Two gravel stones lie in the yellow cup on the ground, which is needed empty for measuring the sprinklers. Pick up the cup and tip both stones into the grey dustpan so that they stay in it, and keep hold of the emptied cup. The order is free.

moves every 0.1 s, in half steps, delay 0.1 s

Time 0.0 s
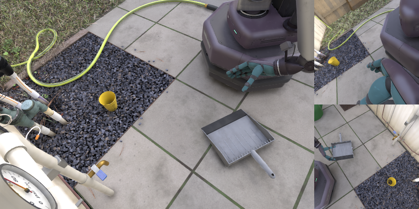C557 R561660377421551466476525594096t515488623i521606624m504606625r487607622l472604602e587555407

hold
R486502504
R464506509500498500500
R434512514502496501500
R406518523503494503500
R388522528503492503500
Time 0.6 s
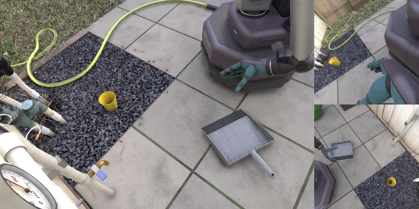C557 R553662379422551465474525593096t515488623i521606624m504606625r487607622l472604602e585554408

R380524534503492503500
R379524536503490503500
R381526539505490504500
R381526539505490504500
R382526541505490504500
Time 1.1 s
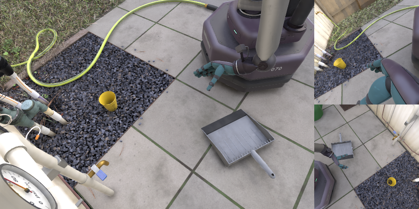C557 R526668387423551461467521592096t515488623i521606624m504606625r487607622l472604602e574556409

R382528541505490504500e455522496
R382528543505490504500
R382528543505488504500
R384528544505488504500
R384530542505488504500
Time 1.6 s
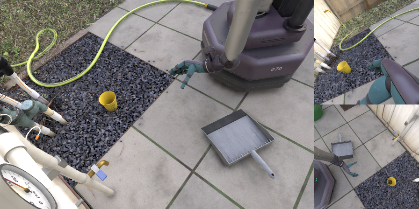C557 R499675397425550457459516590096t515488623i521606624m504606625r487607622l472604602e563561408

R382530541505488505500
R382532541507488506500
R384532544507488506500
R384534542505488505500
R384536542505488504500e431556516
